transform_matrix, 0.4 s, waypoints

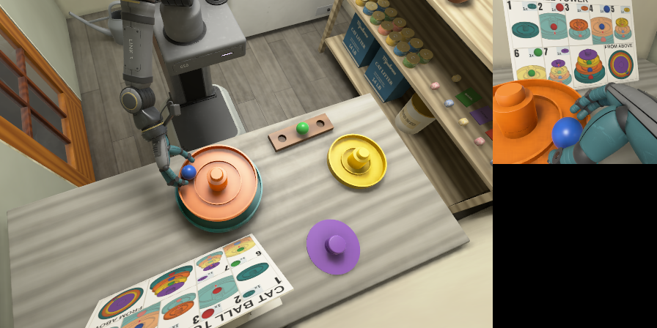R 578 -145 900, 39 56 -74, 82 -57 0, 53, tips 13 7 104, 18 73 105, 4 73 105. Base. Camera 889 -119 1598, -36 17 -92, 37 93 3
matrix: 0.422 0.820 0.386 0.578 0.603 -0.572 0.556 -0.145 0.677 -0.001 -0.736 0.900; gripper: 0.053; thumb: 0.013 0.007 0.104; index: 0.018 0.073 0.105; middle: 0.004 0.073 0.105
base: 0.000 0.000 0.000

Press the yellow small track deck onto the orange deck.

matrix: 0.413 0.824 0.387 0.581 0.601 -0.566 0.564 -0.103 0.684 0.000 -0.729 0.971; gripper: 0.067; thumb: 0.013 0.000 0.104; index: 0.018 0.079 0.105; middle: 0.003 0.080 0.105
